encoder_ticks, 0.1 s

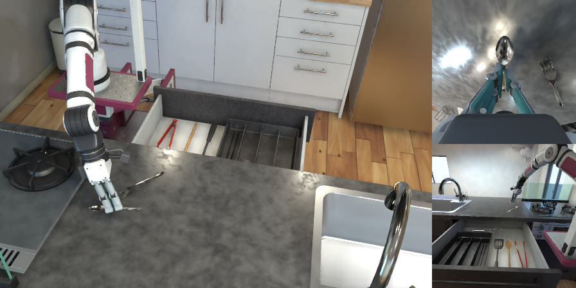R joints -31 50 -9 70 24 47 81, 918 355 912, 16 28 -95, -91 -32 -25, 5. Torso joints 361. Camera 1665 768 1803, -76 -14 -64, -21 98 3
1692,2613,1945,2848,2318,2580,2972,5,361

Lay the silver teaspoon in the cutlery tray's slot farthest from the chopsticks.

1619,2542,1918,2946,2281,2512,2988,0,361
